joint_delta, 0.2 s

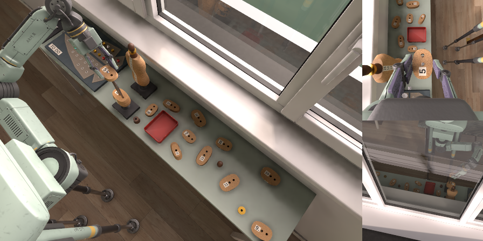R joints -91 106 62 95 -138 -106 65, 572 193 310, 1 -47 -88, -100 -4 1, 49. Torso joints 612. Base. Camera 417 -379 1006, 27 29 -92, 71 -71 -2

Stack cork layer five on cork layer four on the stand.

R479475521555533539510494 T499 B500500500
